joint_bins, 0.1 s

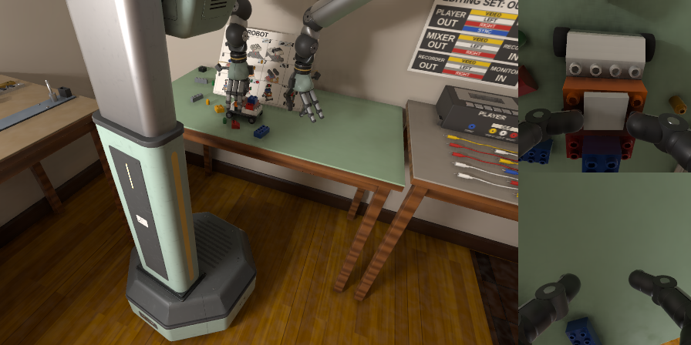R joints 88 38 -125 111 -57 -14 -95, 422 -204 816, 1 0 -100, -27 -96 0, 38, tips 0 -29 144, 23 101 130, 0 27 146, -23 101 131. L joints 78 15 -113 110 -65 -24 13, 375 12 817, 7 -8 -99, 98 19 6, 30, tips 0 25 128, 23 -78 145, 0 -22 129, -23 -78 145. Torso joints 796. Base. Camera -510 -574 1299, 68 37 -63, 52 -85 7

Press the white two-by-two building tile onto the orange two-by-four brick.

128 128 128 128 128 128 128 77 128 128 128 128 128 128 128 128 128 128 128 128 128 128 128 129 127 128 129 64 128 128 128 128 121 124 128 128 128 128 121 124 128 128 128 128
